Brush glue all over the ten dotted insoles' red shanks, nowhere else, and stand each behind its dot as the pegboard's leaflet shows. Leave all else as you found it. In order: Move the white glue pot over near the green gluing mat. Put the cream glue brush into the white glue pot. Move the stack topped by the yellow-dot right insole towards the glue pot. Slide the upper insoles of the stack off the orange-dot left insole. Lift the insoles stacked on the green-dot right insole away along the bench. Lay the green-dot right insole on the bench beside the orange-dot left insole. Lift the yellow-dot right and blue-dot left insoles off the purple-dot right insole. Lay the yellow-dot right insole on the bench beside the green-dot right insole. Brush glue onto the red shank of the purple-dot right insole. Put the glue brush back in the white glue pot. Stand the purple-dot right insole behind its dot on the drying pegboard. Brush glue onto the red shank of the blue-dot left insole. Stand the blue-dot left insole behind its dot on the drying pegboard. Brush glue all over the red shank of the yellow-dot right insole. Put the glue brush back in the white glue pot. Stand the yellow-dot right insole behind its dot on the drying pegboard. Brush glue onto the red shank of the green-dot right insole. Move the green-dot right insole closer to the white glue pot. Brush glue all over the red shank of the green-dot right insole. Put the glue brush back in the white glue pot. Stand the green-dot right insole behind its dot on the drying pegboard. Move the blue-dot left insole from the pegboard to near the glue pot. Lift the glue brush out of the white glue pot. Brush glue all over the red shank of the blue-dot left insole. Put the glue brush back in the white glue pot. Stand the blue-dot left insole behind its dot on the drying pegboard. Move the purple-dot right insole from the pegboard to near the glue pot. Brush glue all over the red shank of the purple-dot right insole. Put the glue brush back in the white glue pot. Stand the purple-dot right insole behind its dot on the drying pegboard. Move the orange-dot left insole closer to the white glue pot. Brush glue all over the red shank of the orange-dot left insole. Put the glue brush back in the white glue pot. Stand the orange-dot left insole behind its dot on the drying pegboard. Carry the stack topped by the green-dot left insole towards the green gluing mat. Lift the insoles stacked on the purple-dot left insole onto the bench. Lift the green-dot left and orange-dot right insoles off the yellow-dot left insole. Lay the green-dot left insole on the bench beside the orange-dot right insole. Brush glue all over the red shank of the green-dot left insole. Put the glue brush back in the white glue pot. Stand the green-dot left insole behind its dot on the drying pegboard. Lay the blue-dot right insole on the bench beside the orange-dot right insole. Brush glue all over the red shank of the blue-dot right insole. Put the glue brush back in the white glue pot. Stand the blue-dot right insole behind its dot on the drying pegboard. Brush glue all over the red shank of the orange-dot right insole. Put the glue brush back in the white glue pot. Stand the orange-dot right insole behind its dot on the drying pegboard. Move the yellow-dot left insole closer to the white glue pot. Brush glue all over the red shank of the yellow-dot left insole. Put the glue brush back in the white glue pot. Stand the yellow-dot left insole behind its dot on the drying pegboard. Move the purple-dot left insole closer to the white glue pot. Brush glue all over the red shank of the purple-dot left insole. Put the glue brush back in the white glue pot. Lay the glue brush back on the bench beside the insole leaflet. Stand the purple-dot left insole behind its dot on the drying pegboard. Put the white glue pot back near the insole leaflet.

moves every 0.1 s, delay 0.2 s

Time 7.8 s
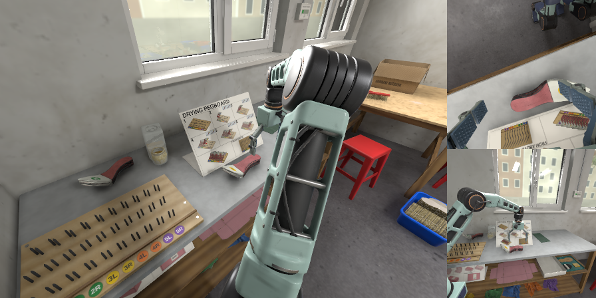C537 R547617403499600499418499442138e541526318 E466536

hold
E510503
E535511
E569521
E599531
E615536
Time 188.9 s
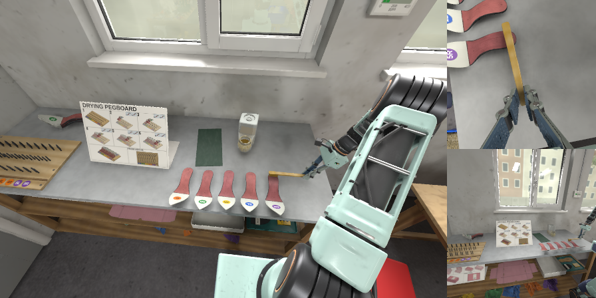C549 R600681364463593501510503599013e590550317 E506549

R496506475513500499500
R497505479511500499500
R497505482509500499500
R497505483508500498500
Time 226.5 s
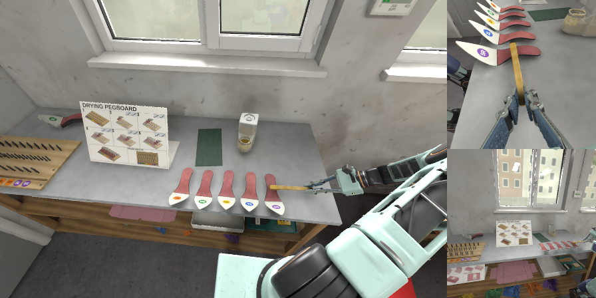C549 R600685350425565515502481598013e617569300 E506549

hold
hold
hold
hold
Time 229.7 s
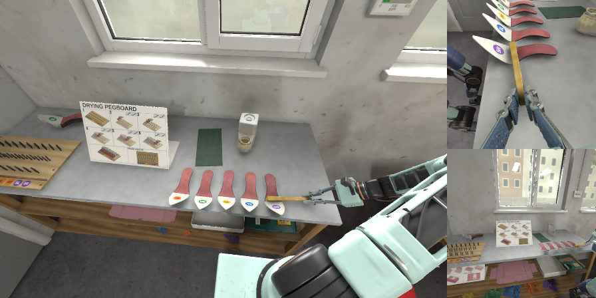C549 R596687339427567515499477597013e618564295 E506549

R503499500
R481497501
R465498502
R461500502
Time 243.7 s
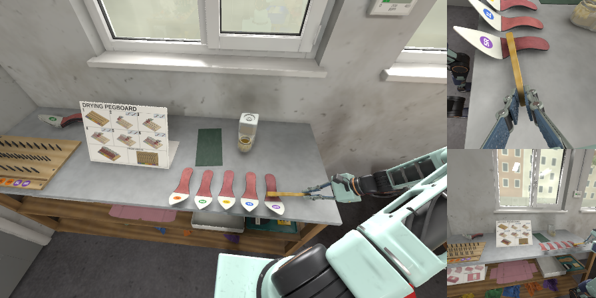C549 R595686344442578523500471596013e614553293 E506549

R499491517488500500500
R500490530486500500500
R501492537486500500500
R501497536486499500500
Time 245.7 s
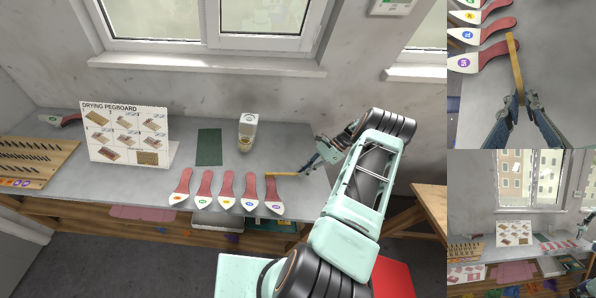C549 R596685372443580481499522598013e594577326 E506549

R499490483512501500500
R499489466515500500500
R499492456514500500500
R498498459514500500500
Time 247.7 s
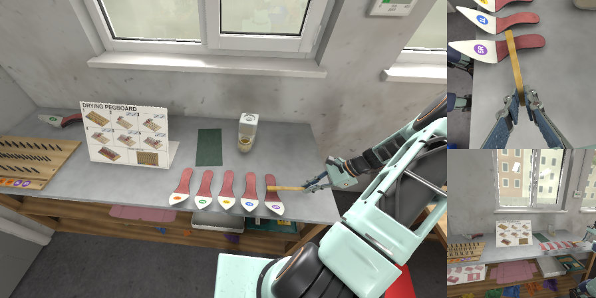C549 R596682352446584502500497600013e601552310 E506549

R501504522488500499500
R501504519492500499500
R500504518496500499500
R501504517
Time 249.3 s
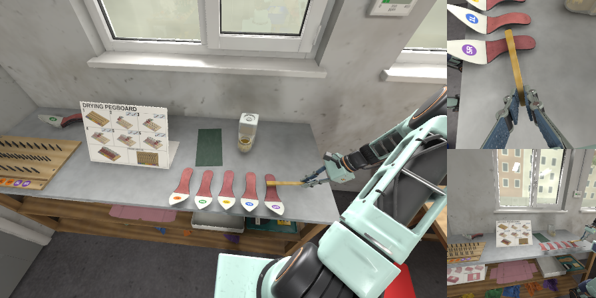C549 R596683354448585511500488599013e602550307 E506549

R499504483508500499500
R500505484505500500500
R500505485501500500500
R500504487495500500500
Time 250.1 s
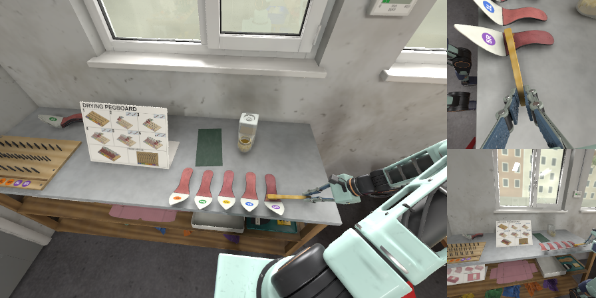C549 R595686340449584519500477597013e609548296 E506549

R500492538486499500500
R501497537486500500500
R502501532486500499500
R501503527487500499500
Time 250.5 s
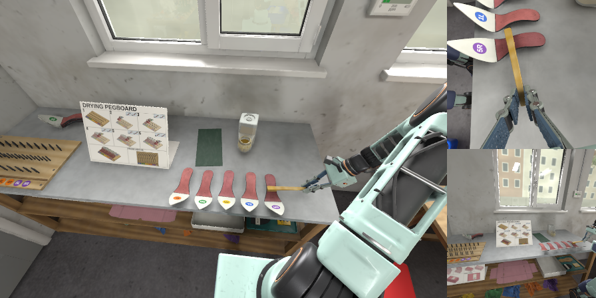C549 R596683350449586504499494600013e598550311 E506549

R500504523488500499500
R501504519492500499500
R501505518495500499500
R501504517
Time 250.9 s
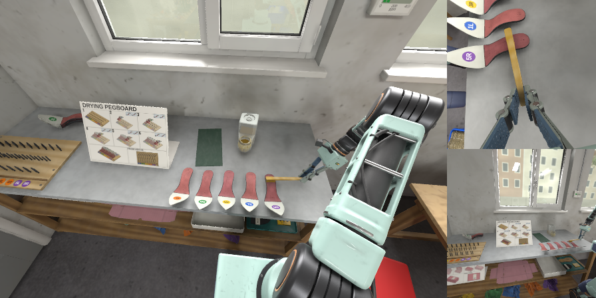C549 R596683364450585484499518598013e592563324 E506549

R500504516
R500503516502501500500
R500502513505500500500
R500497499509500500500
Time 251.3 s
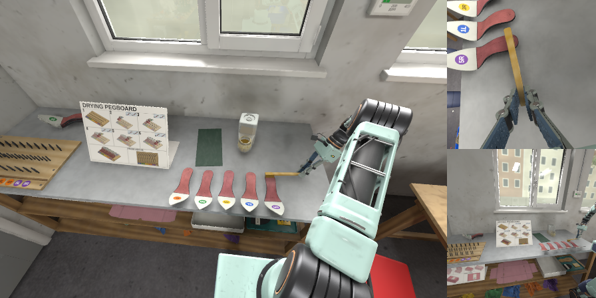C549 R596685371451585480499523597013e590572328 E506549

R500490482513500499500
R500488465515501499500
R498492456514500500500
R498499460514500500500
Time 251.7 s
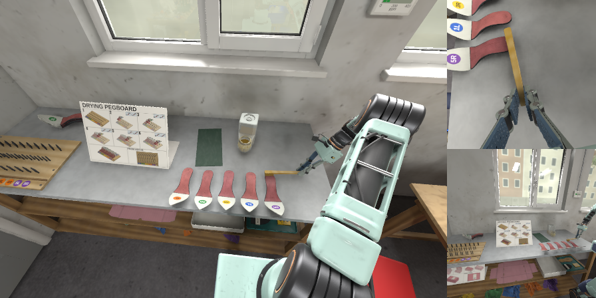C549 R596684371452587491499510599013e592564324 E506549

R498503469513500500500
R499503482508499500500
hold
hold
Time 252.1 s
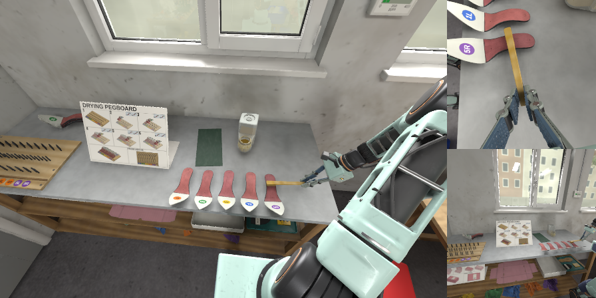C549 R596682356453588509500490600013e599548308 E506549

hold
hold
R499502492505501500500e510497484
R499504484509501500500e518496472
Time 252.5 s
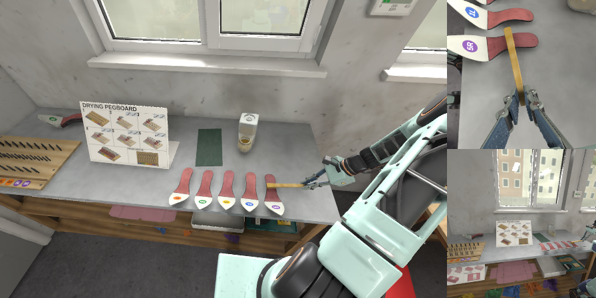C549 R596683353452587512499486599013e600548306 E506549

R500504481510500499500
R499504482509500499500
R499505484
R501505485
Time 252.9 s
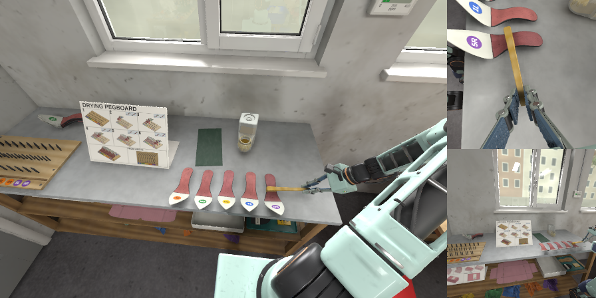C549 R595684348453586521500476597013e606546298 E506549

R500504487495500500500
R500501490491500500500
R500495503489500500500
R500490517488499500500
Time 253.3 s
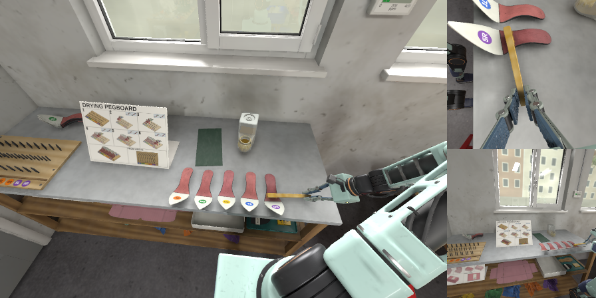C549 R595686341453585523500474596013e609546293 E506549

R500490530486499500500
R501492538486500500500
R501497537486500500500
R501501532486500499500
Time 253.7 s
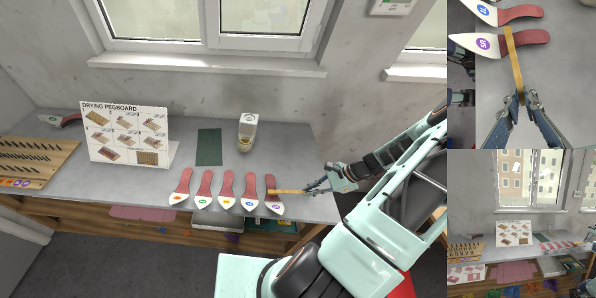C549 R595682347453588507500492600013e599546306 E506549

R501504527487500499500
R501504523488500499500
R501504519492500499500
R501504518495500499500
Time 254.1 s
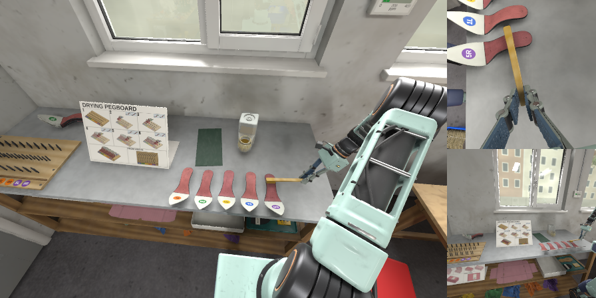C549 R596682362454588487499514599013e591557321 E506549

R500504517
R500504516
R501504515502500500500
R501502512505500499500
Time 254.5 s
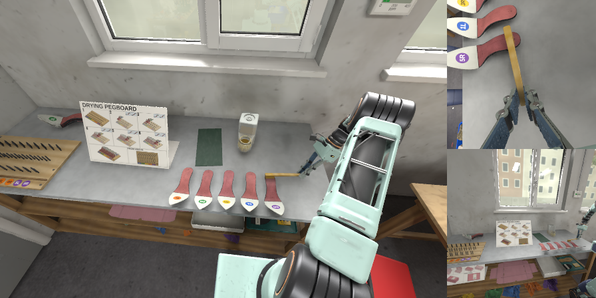C549 R596684370455587479499523597013e588568328 E506549

R500496499509500499500
R500490483513501500500
R499489466514501500500
R498492456514500500500
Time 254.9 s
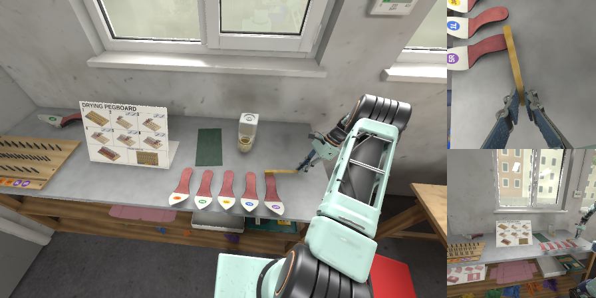C549 R596684373456589485499516599013e588567327 E506549

R498498458514499500500
R498504466514499500500
R498506474513500500500
R499505479512500500500
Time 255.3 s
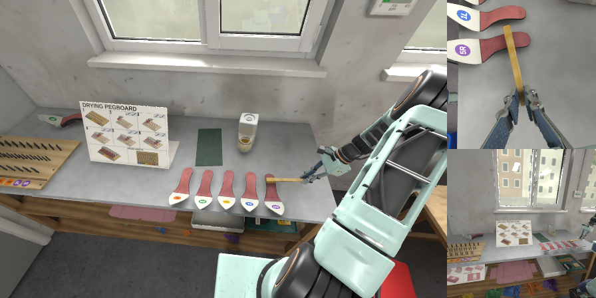C549 R596681358457590506500493600013e595547312 E506549

R499504482510500500500
R499504484508500499500
R499505484
R500505484
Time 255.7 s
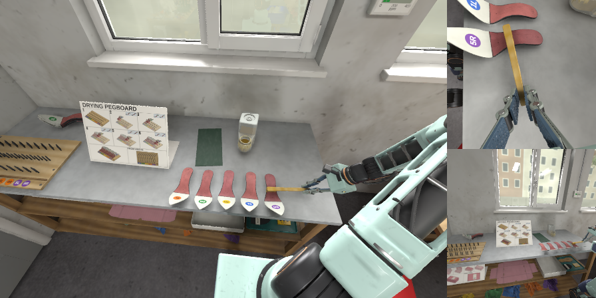C549 R595683348457587522500475597013e604544298 E506549

R500504487496500500500
R500501491491500500500
R500495504488500500500
R500490517487500500500
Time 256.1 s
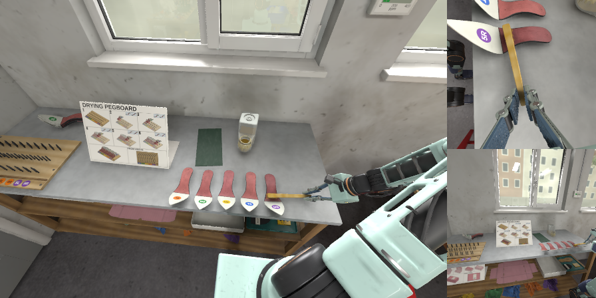C549 R595685341458587525500472596013e607543293 E506549

R500490530486500500500
R501492538486500500500
R501497538486500500500
R501501532486500499500
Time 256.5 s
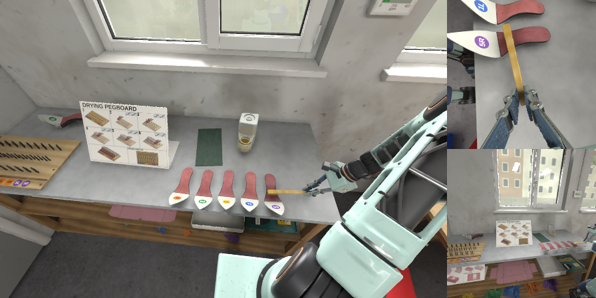C549 R595682347458590508500492600013e596543307 E506549

R501503526487500499500
R501504523488500499500
R501505520492500499500
R501505518495500499500
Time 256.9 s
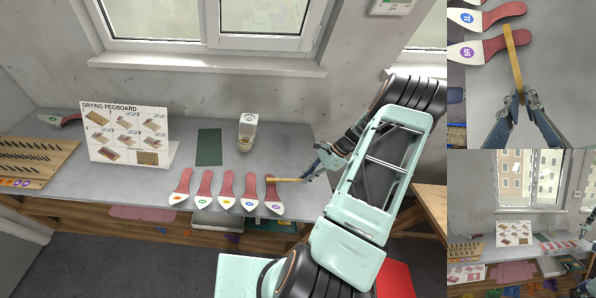C549 R596681360458590490499511599013e587555322 E506549

R501504517
R501503516
R500503515502500500500
R500502513505500500500
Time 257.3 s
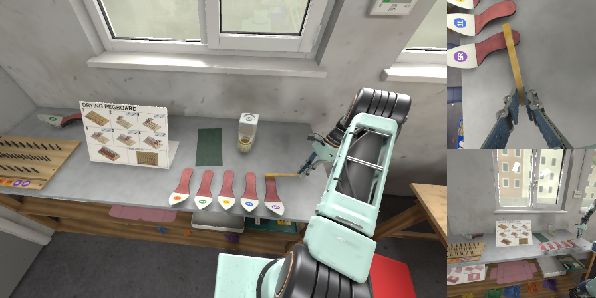C549 R596683369459589479499523597013e585566329 E506549

R500497499509500500500
R500490482513500499500
R499489465514500499500
R498492456514500500500
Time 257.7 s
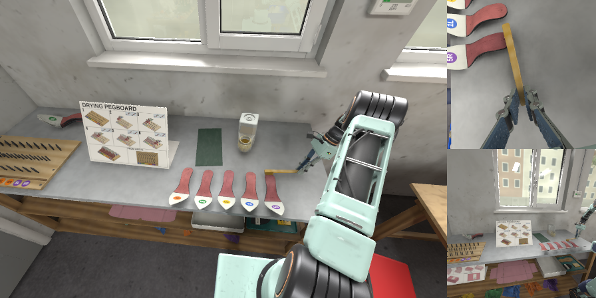C549 R596684374459590485499516599013e586565328 E506549

R498498459514500500500
R498503466514500500500
R498506474513500500500
R499506479511500500500
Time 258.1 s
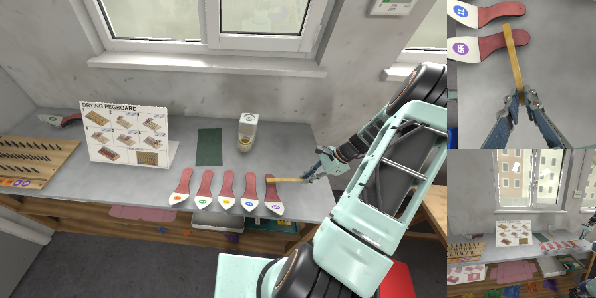C549 R596681358461592506500493600013e591545312 E506549

R499505482510499499500
R499505483508499499500
R499505483504500499500
R500506485
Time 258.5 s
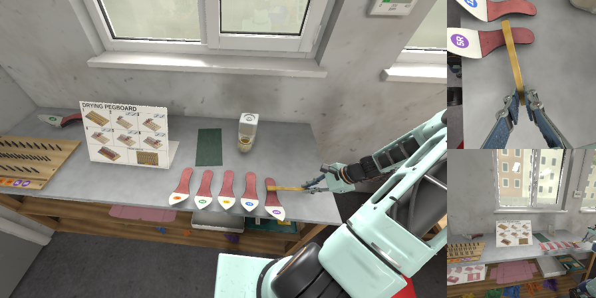C549 R595683348461589523500475597013e602542298 E506549

R500504489496500499500
R500502492491500499500
R500500496
R500500499497499499500
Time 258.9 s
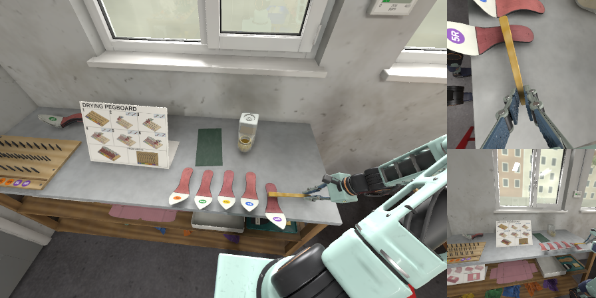C549 R595685341461589525500473596013e605542293 E506549

hold
hold
R500492501500500501500
R501484504499500503500
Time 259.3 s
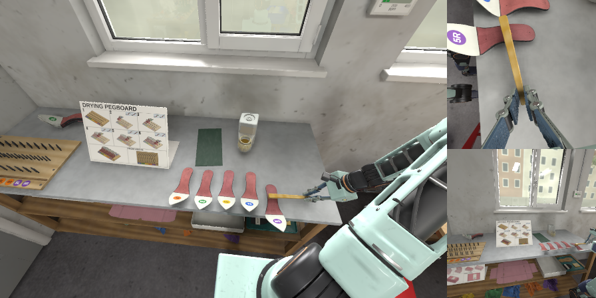C549 R595685340462591519500479598013e602541298 E506549

R501486510496499509500
R502493517494498515500
R503498520493498517500
R502499521493499517500
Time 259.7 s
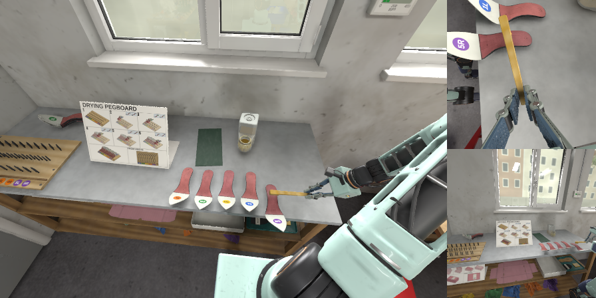C549 R596680343457589517500482598013e600540299 E506549

R502499520493499517500
R503499519494499516500
R502499517495499514500
R501499513496499511500
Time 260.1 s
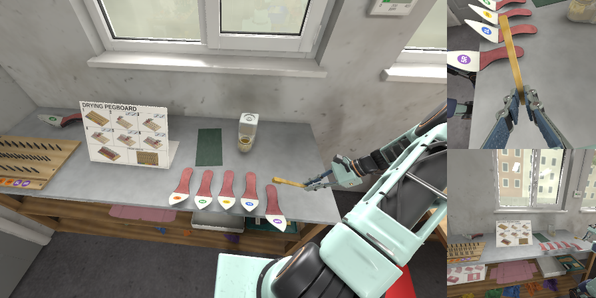C549 R597679351435576505501494600013e605557308 E506549

R500500507498500506500
R500500502
hold
R500500500500500500500
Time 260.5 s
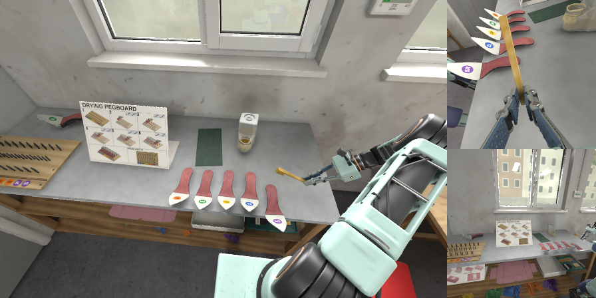C549 R597679357423564499500501600013e608571312 E506549

hold
R500499501
R499493506500500497500
R497485513499500494500
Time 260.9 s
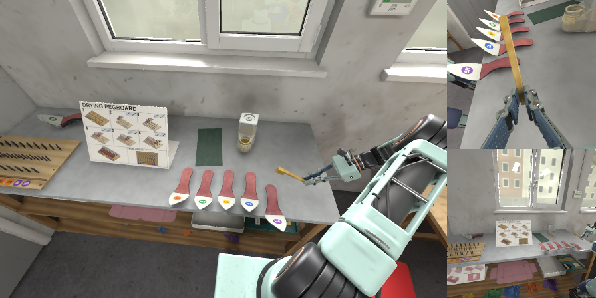C549 R597679357423564500500501600013e609571312 E506549

R493474522499501489500
R491466529499501486500
R491460533499501484500
R490460533499501484500
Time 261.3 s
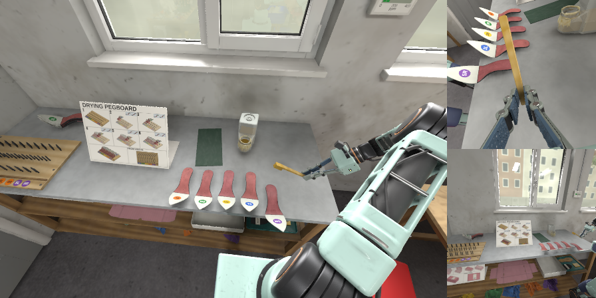C549 R595672362429571500501501600013e603562313 E506549

R491460533499502484500
R491460534499502484500
R491460534499502484500
R490460534499501484500
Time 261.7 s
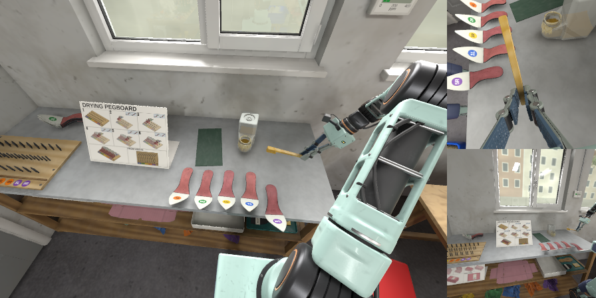C549 R591655377449586500503502600013e586545316 E506549

R491461532499501484500
R491462532500502485500
R493471525500502488500
R496481516500501492500
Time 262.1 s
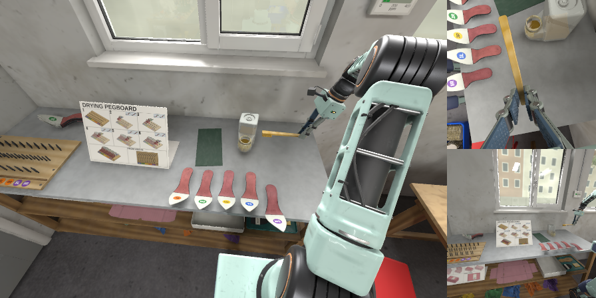C549 R588639390469595500506502600013e570537318 E506549

R499491508
R499497502500500499500
R500500500
R500500500
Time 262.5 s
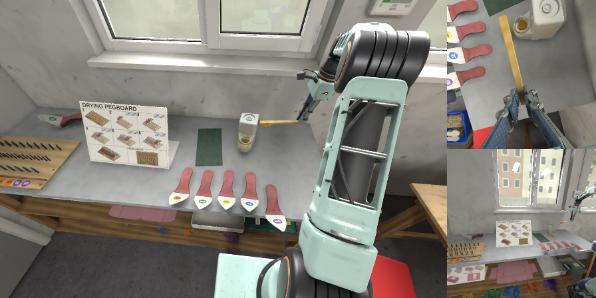C549 R585628399485599500508501600013e563536320 E506549

hold
B500503500
B500509500
B500515500
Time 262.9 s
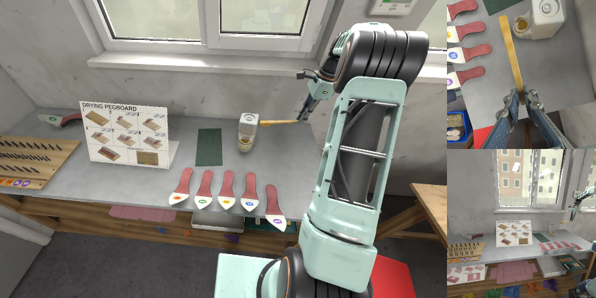C549 R585628399485599500508501600013e563536320 E506549

B500521500
B500526500
B501530500
B501533500
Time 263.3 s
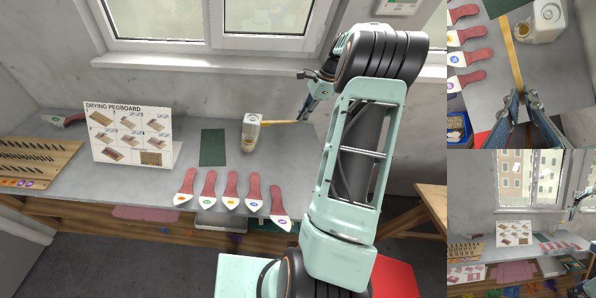C549 R585628399485599500508501600013e562536321 E506549

B500534500
B500534500
B500532500
B500530500
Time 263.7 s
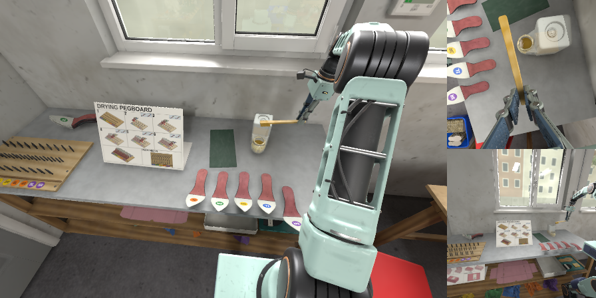C549 R585628399485599500508501600013e563536320 E506549

B500527500
B501522500
B501516500
B500511500
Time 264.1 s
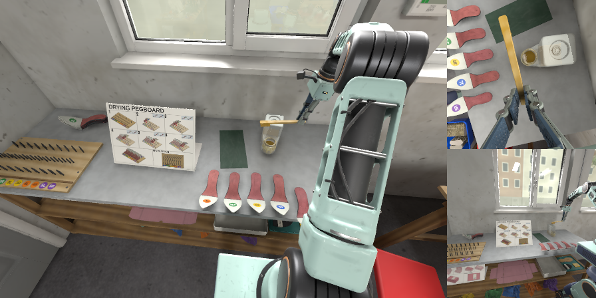C549 R585628399485599500508501600013e563536320 E506549

hold
hold
hold
hold
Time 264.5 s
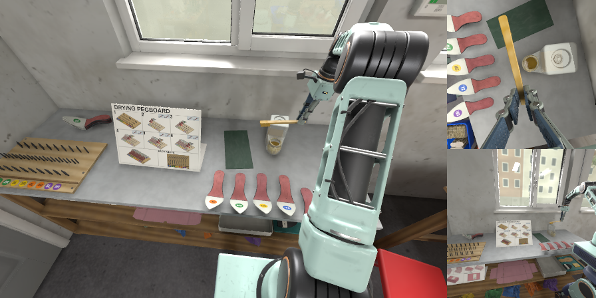C549 R585628399485599500508501600013e564536320 E506549

hold
hold
hold
R499500502500500495500
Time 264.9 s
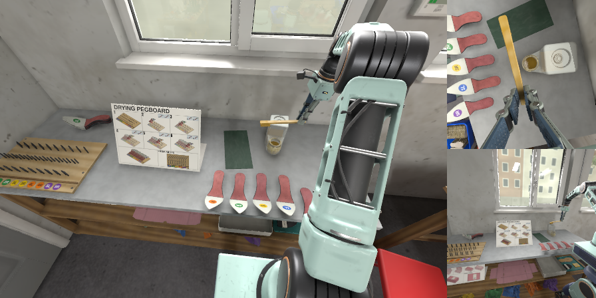C549 R585628399485599500508501600013e563536320 E506549

R498499503499500490500
R497499505498500486500
R497500506498500483500
R497500506499500482500
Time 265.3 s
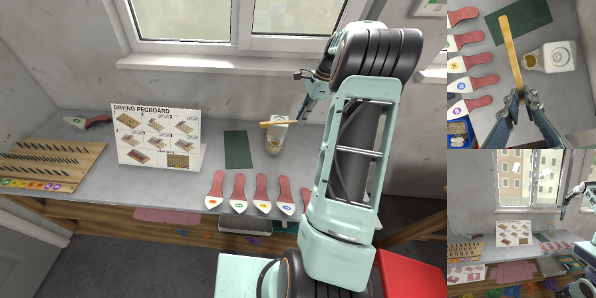C549 R585628400492600500508501600013e560536321 E506549

R497499506499500481500
R498498506498500481500
R497499507498500482500
R497499506499500482500
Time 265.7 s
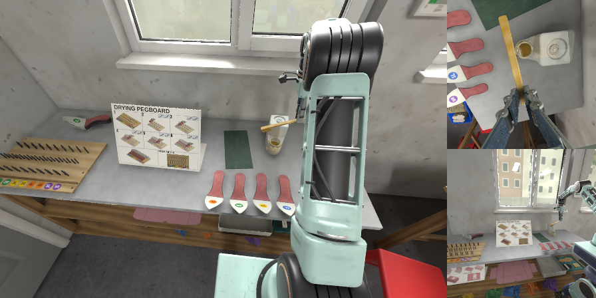C549 R583628403519598498508501600013e547535322 E506549

R497499506499500482500
R496499506498500481500
R497499506498500481500
R497499506498499481500
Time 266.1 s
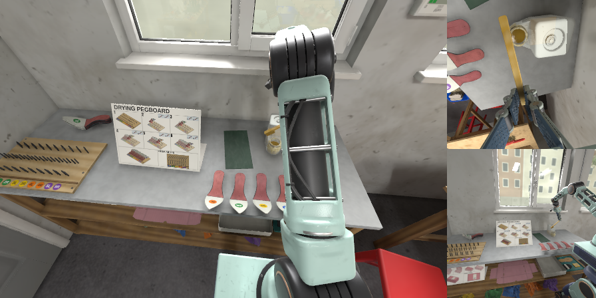C549 R582627405545589496508500600013e535539325 E506549

R496498506498499482500
R496498506498500482500
R496499506499500482500
R496503506499500483500
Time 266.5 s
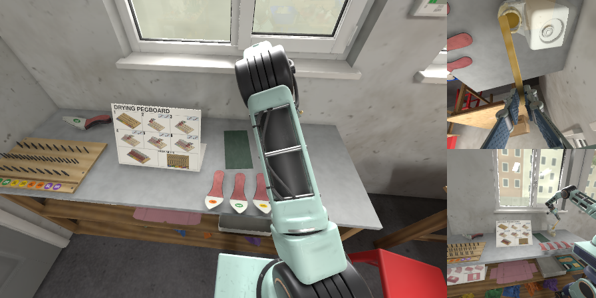C549 R581627408568573494508501600013e522548329 E506549

R496506505499500485500
R497515503499500491500
R497523501
R499525500500500502500
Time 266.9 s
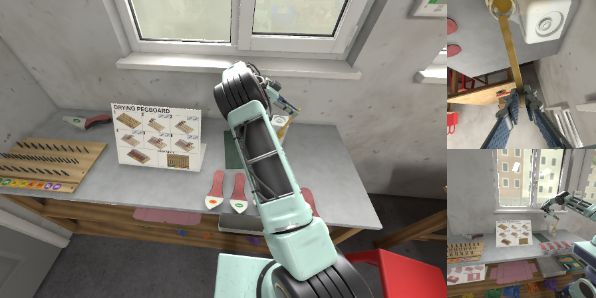C549 R579628410584554493508500600013e514560332 E506549

R500524500501499505500
R502522500501499507500
R503521499501500507500
R504519500501500508500
